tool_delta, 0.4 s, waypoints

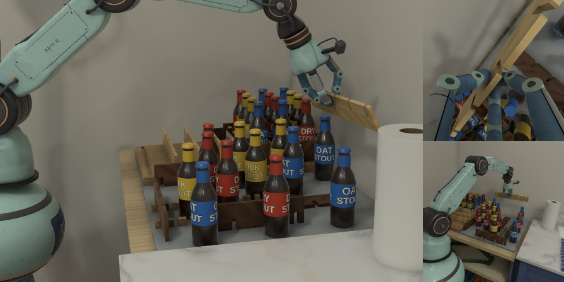R 263 257 1341, 47 88 9, -83 48 -28, 3, tips 0 -13 146, 4 6 144, -6 6 144. Base. Camera 511, -1 25 97, 100 3 0

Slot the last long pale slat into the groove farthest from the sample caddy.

R433539445491497450502t500518490i483487486m518488486 B500500500
